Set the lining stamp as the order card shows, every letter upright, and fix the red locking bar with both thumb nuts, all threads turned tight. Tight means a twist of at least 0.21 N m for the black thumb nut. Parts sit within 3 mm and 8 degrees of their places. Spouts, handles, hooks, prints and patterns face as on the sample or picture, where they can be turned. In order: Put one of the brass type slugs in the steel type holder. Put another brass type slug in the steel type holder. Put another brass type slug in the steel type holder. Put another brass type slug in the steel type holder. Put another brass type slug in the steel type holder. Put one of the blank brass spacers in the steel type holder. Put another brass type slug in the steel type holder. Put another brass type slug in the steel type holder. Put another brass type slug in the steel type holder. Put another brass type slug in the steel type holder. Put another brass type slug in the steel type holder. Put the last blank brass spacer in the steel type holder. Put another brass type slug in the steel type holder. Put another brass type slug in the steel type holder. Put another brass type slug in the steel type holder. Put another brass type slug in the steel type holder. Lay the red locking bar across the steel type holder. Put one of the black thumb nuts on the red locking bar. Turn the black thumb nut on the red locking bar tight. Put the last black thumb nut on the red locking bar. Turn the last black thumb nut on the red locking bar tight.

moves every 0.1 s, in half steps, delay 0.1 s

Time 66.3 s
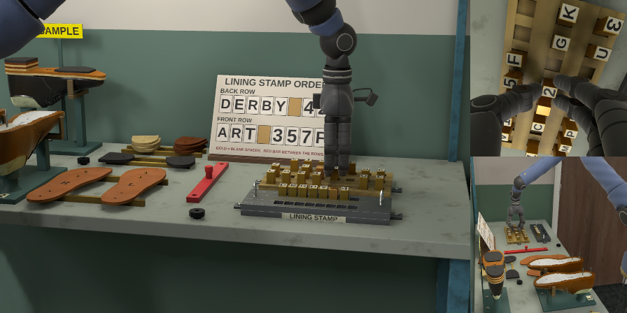C515 R552612654500600500495500400013t500481676i515515677m485518678e495459579

Rt500506498i500496499m500495498
hold
Ri500498500
R496490499m500494498
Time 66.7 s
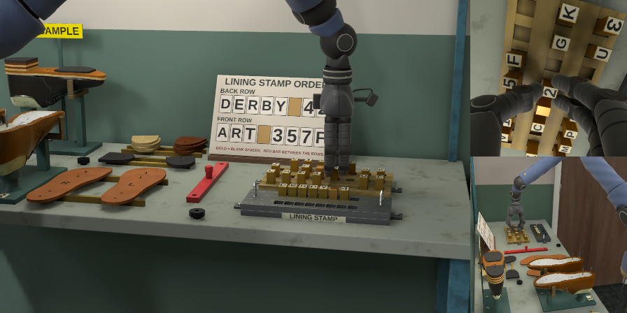C515 R552613654500600500495500400011t500482676i515513677m485518678e495459579

R496482499
R498466498
R499452494
R502450474
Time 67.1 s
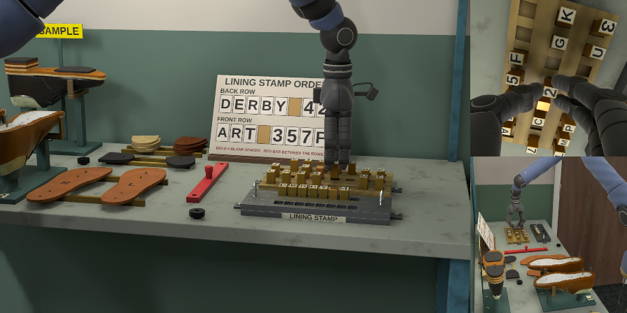C515 R552607653500600500495500400011t500482676i515513677m485518678e492456577

R505458450502500500500
R510476426504500499500
R514490409
R513496405502500500500
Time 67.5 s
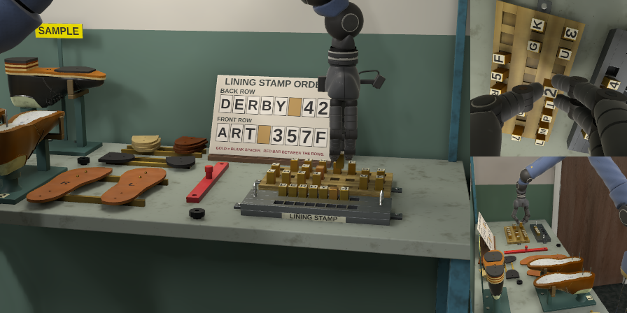C515 R554602639501600502495502400011t500482676i515513677m485518678e491450563

R513496407502500500500
R512494410502500498500
R511496416502500498500
R508500438
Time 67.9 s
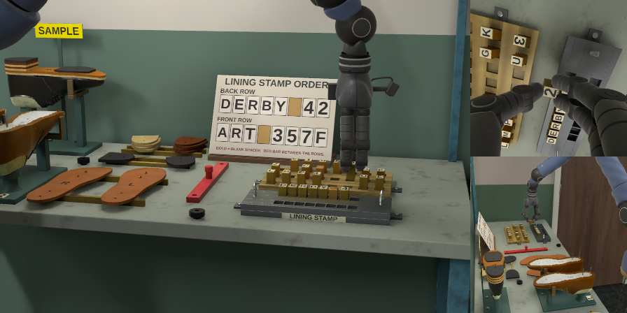C515 R557602619501600505495505400011t500482676i515513677m485518678e490448548

R503506460
R500516482
R497524493
R496522499
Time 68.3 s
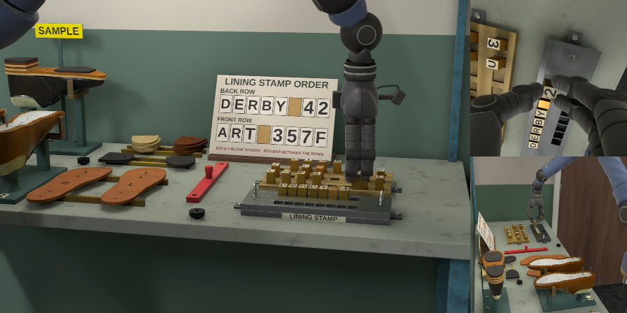C515 R557606614501600504495505400011t500482676i515513677m485518678e491449546

R496514499
R496508499
hold
hold
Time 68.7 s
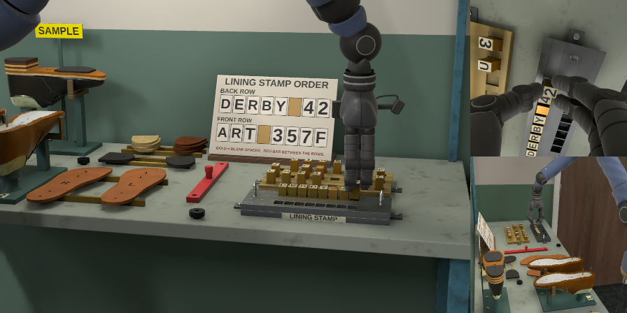C515 R557609614501600504495504400011t500482676i515513677m485518678e492451547

R498496498
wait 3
R496498499502498498500
R496500499502496498500
R497502497500496500500
R496504499
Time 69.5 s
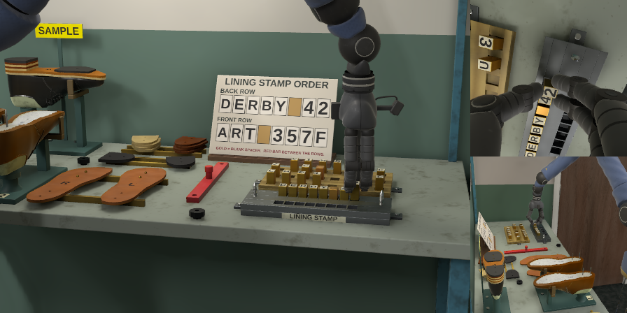C515 R557609614501600505497505400011t500482676i515513677m485518678e492451546

R496506499
R498506498
R498506498
R498506498
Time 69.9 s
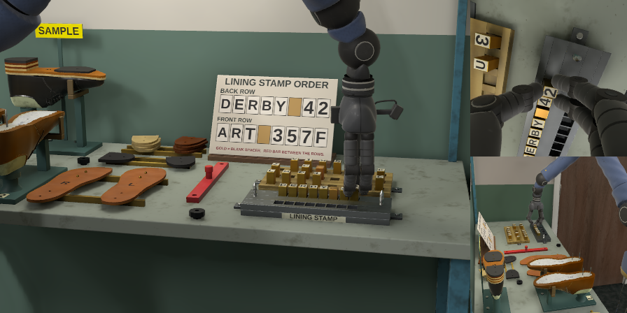C515 R557612614501600505498505400011t500482676i515513677m485518678e494452547

hold
R498498498
hold
hold
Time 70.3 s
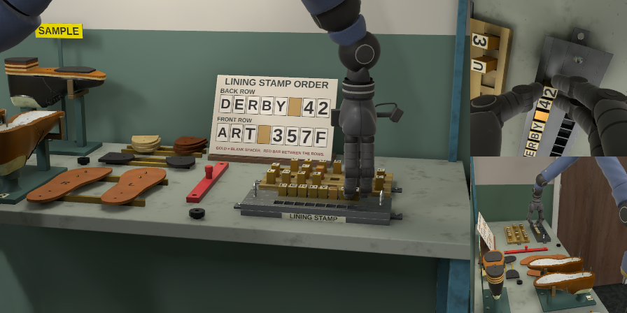C515 R557612614501600505498505400011t500482676i515513677m485518678e494453547

Rt500503499i500499499m500495499
Rt500501500i500499500m500498500
Rt500499500i500501500m500501500
R497496497t500498500i500503501m500503500
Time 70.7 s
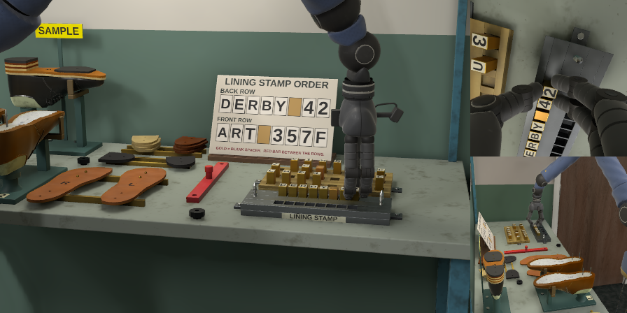C515 R557612614501600505498505400012t500481676i515512677m485518678e494453547

R498490500494500501500t500497500i500505501m500504500
R498480500489500502500t500497500i500505500m500504500
R498470502i500503500m500502500
R498462502498504500500i500503500
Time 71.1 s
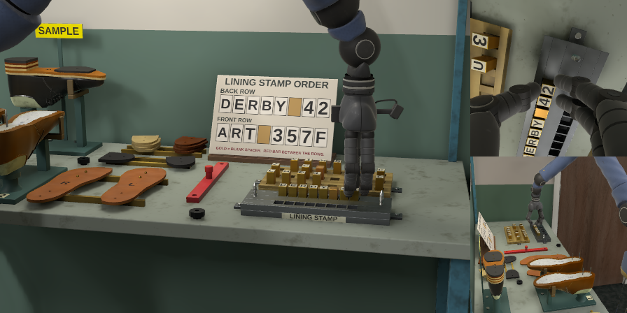C515 R557609614500600500498500400020t500478677i515517677m485522678e492450551

R491466512500524500500i500504501
R483476529500550500500
R478488542500572500500t500499500i500503501e523528499
R474496552500586500500e531538501
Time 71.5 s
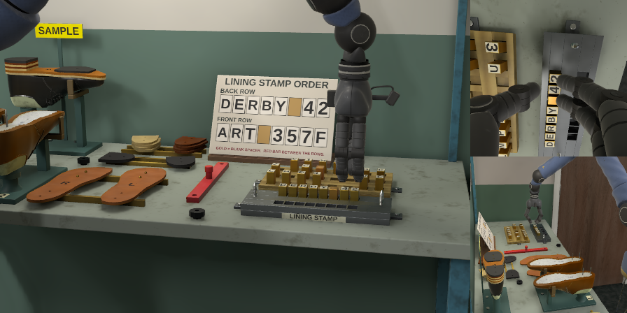C515 R554604620500600500464500407022t500477676i515521678m485522678e493451549

R471498555500592500500e537546500
R471496555502594500500i500501500e536548502
R472496553502592500500
R470498553500592500500
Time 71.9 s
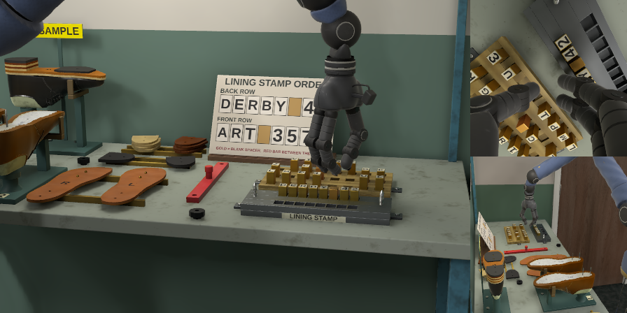C515 R549604633500600500412500453023t500476677i515522678m485522678e499460548

R471498555500592500500
R473498555500594500500
R472496553502594502500
R470498553500592500500e529550527
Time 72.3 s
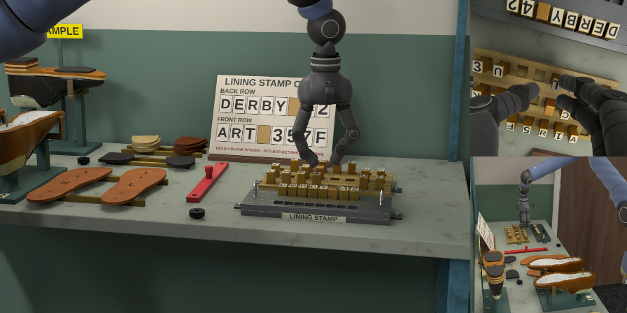C515 R543604645500600500402500522023t500476677i515522678m485522678e506470550

R471498555500592500500e525548536
R471496555500592500500e523548536
R472498553502592500500e520546537
R472496551502590500500
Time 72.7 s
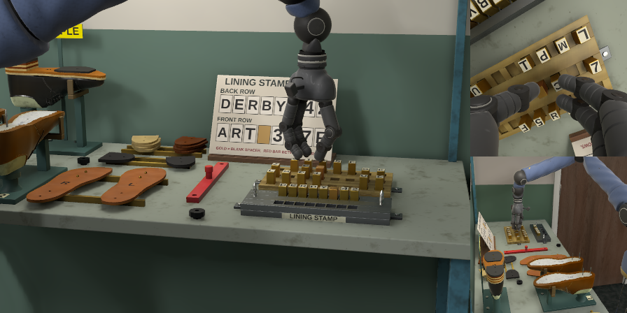C515 R537604658500600500440500580023t500476677i515522678m485522678e511479557

R474496552500588500500
R475498550500586500500
R475500546502578500500
R480500533502558500500
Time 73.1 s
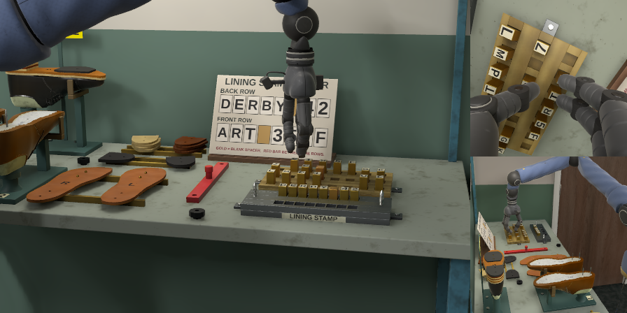C515 R532605669500600499500501600023t500476677i515522678m485522678e512485566

R488506518502538500500
R492518506502516500500
R496526501
R498526498500500500500
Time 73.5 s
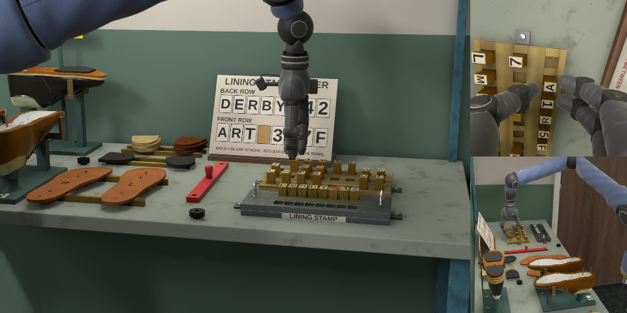C515 R531609672500600500517500598023t500476677i515522678m485522678e513488568

R498518498
R498506498
hold
hold
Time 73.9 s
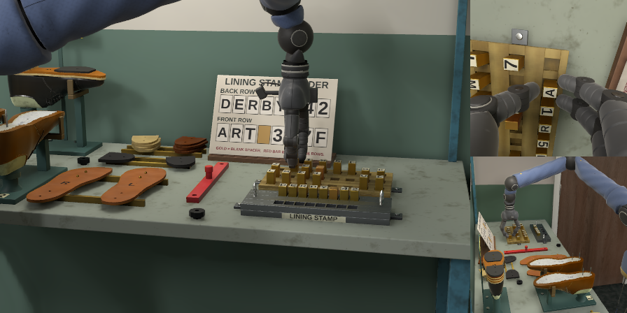C515 R531612672500600500517500598023t500476677i515522678m485522678e514490569

hold
R498498500500494500500t500505500i500495500m500495500
R500500498500488500500
R500500498500486500500t500505500i500495500m500495500
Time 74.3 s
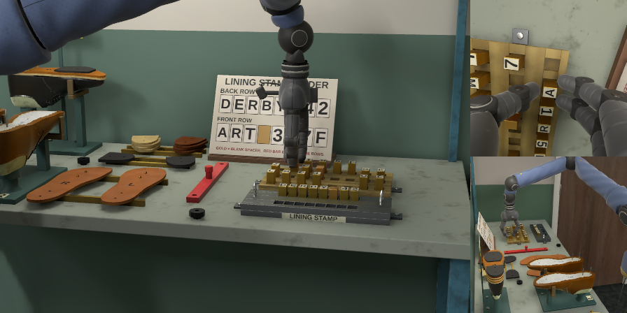C515 R531612672500600500513500599017t500480677i515519678m485519678e514489569

R498498498500488500500t500505500i500495500m500494500
R498496498500492498500t500499500i500495500m500500499
Rt500499500i500495500
Ri500494499m500500499
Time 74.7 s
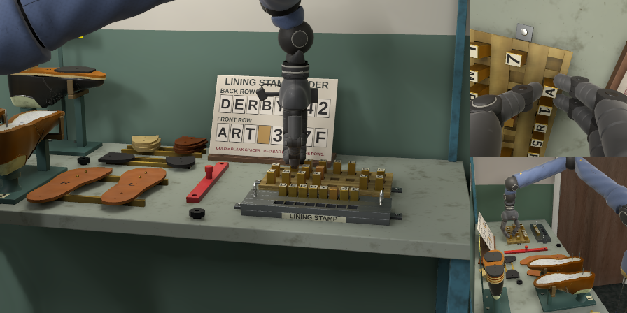C515 R531612672501600500507500600014t500480677i515515678m485518678e513489570

Ri500494500
Ri500494500m500500501
Ri500495500
Rt500504498i500499498m500498499
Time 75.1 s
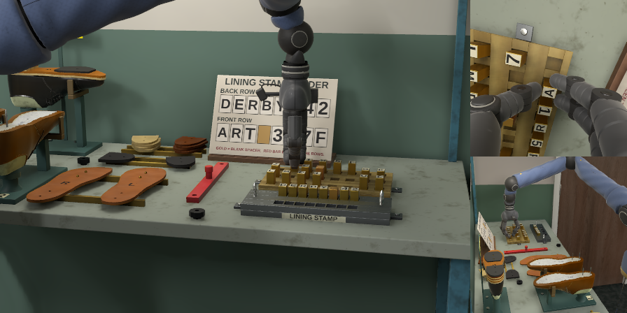C515 R531612672500600500507500600012t500479677i515509679m485519679e513489570

Rt500506498i500499498m500496498
R498490500i500499498
R496480499i500498499m500496499
R497466497m500495499
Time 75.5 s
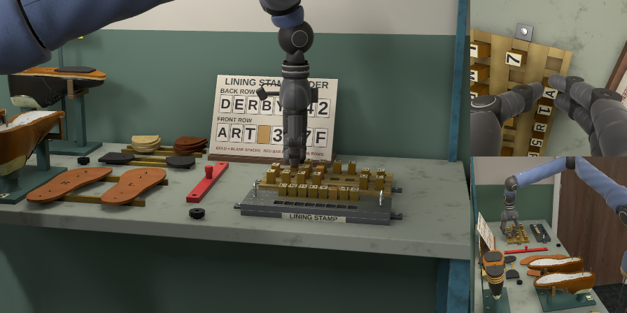C515 R531611672500600500507500600009t500482676i515509677m485519678e513488569

R497454495500496500500
R496450481502472500500t500504499
R492458461502446500500t500505499i500498500m500494498e493474466
R490474444500424500500
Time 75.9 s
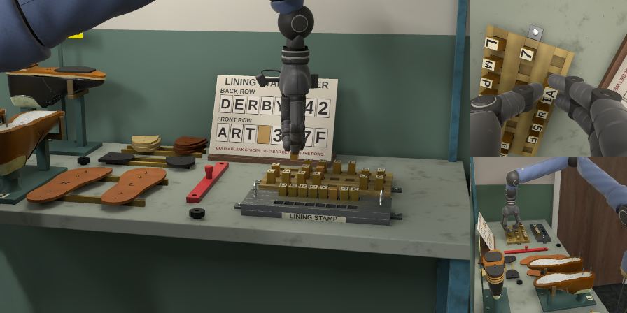C515 R531602668500600501486499599009t500482676i515508677m485518679e512483563

R488488436500410498500t500505498m500493497
R487496431500404498500t500506498i500498499
R487498429500402498500m500492497
R489496432500402498500e482462453
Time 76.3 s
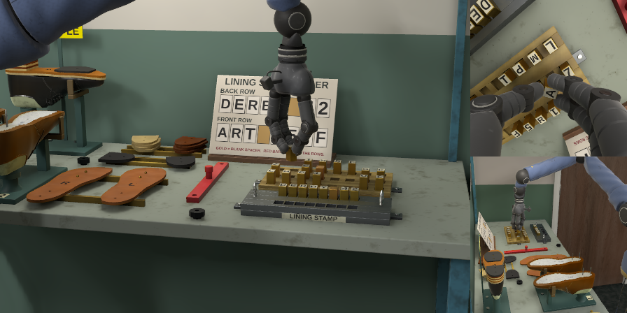C515 R528602653501600502424499565008t500483676i515507677m485518678e510477549

R489494432498402498500
R486494433498402498500
R486496433500404498500
R489496432500404498500
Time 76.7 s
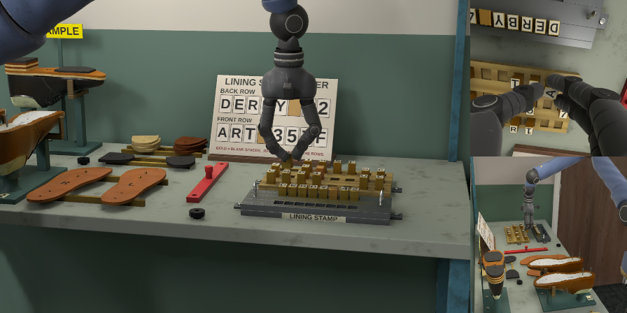C515 R525602639501600503400501496008t500483676i515507677m485518678e504466539

R489494432501404496500e467454466
R488494434501404496500e464452469
R488494436501406496500
R488496436501408496500
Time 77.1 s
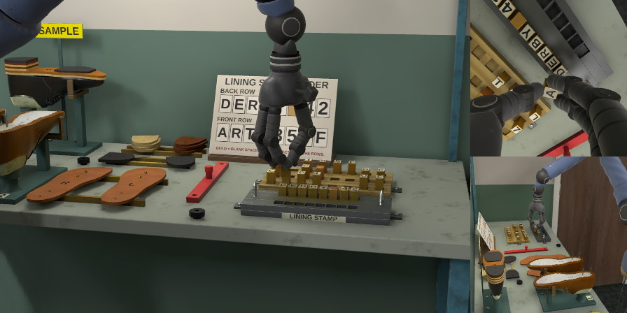C515 R523601625501600504428504431008t500483676i515507677m485518678e495455530

R488496436499408496500
R489496438499410496500i500500501
R491500451500428498500
R493506466500450498500
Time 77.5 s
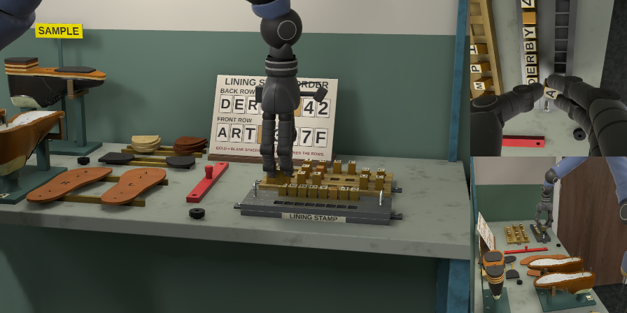C515 R521602612501600505484505401008t500483676i515507677m485518678e487448524

R494516480500474498500
R495524493
R496524499
R496516499
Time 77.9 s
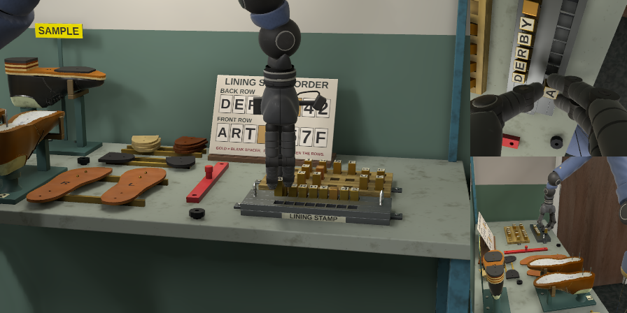C515 R520607610501600505496505400008t500483676i515507678m485518678e489449525

R496508499500500500500
R498502500
hold
hold
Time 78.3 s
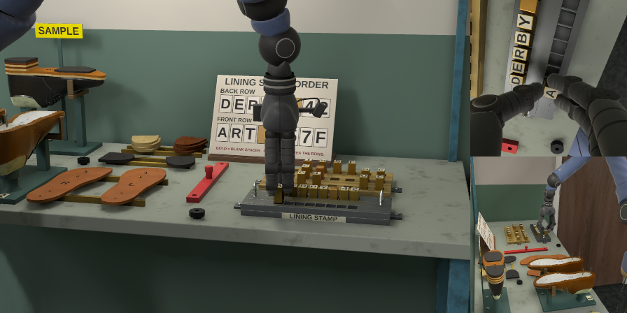C515 R520609610501600505496505400008t500483676i515507678m485518678e490450525

hold
R498498498500496500500
R498498500500492500500
R498500500500492500500
R496502499
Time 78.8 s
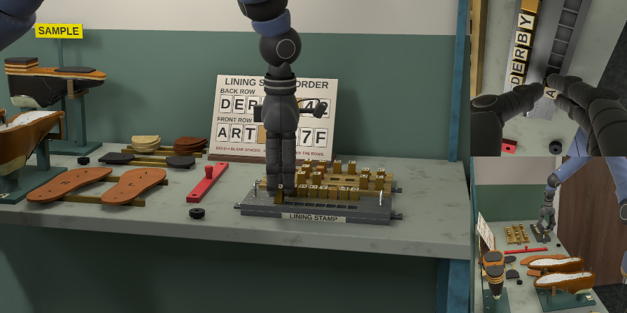C515 R520609610501600505500505400008t500483676i515507678m485518678e490450526

R497504497
R498506498
R498508500
R498508500
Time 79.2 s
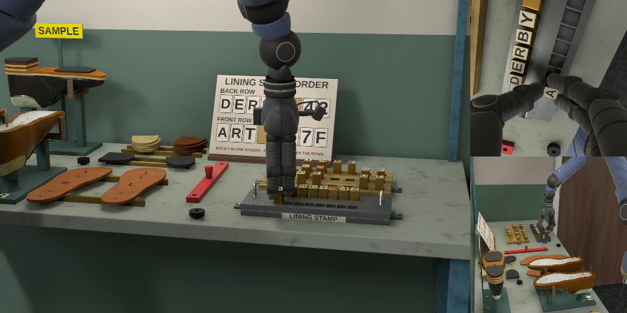C515 R520611610501600505501505400008t500483676i515507678m485518678e491452526

R498504498
hold
hold
hold
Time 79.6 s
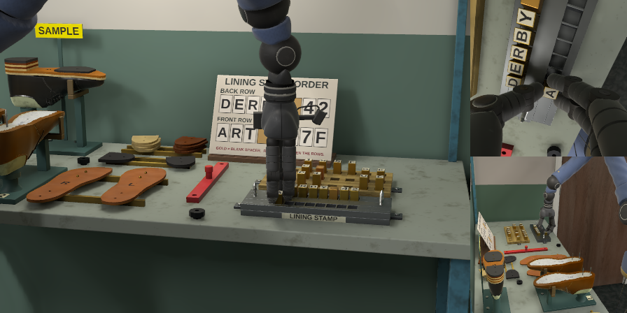C515 R520612610501600505501505400008t500483676i515507678m485518678e492452527

hold
Rm500493498
Rt500502499m500497499
Rt500499500i500501500m500501500
R498496498t500498500i500502500m500502500
R498490500494500501500t500497500i500504500m500503500
R498480500489500502500t500496500i500505500m500504500
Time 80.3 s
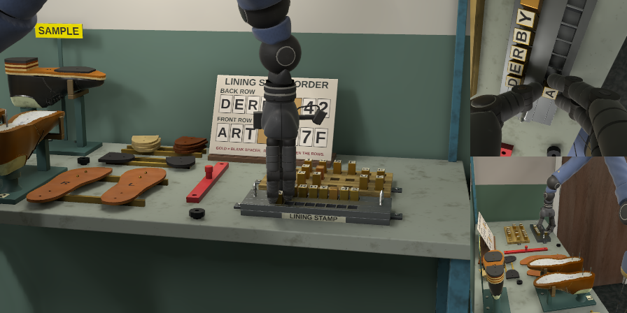C515 R520612610500600503501503400012t500480677i515509678m485520678e491452528

R498470502t500494500i500513500m500505500
R498464502498504500500t500496500m500502500
R503466513500526500500t500499500m500499500e499496506
R512476529500550500500m500499500
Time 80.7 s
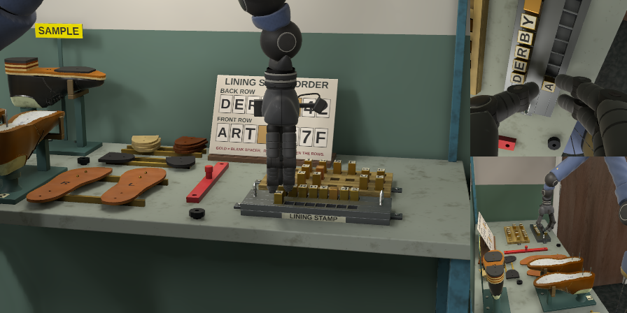C515 R520605611500600500492500400024t500475677i515520678m485523678e489448530

R519490545500574500500m500499500
R522498556500590500500
R526498559500598500500
R524496559500598500500
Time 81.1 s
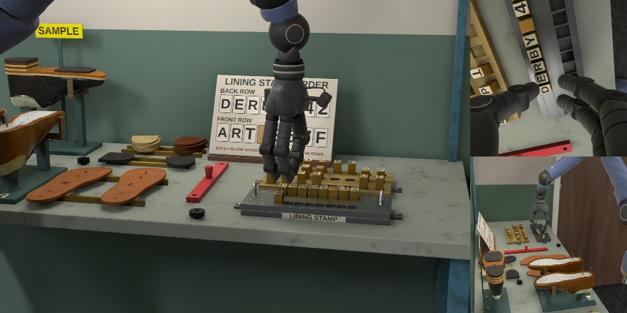C515 R526604623500600500434500425024t500476677i515522678m485523678e497457534

R522496558500598498500
R524496559500600498500e539556535
R526498559500598500500e537556537
R524498559500596500500i500501500e536558539
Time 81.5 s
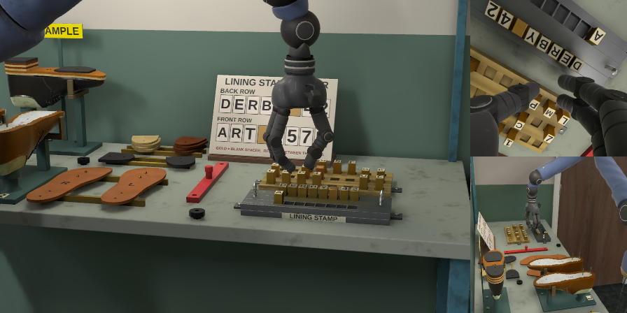C515 R532604636500600500400499491024t500476677i515522678m485523678e505468540

R524498559500598498500e534560538
R524496557500598498500e532560542
R524496557500600498500e529558545
R524498559500598498500e524552550
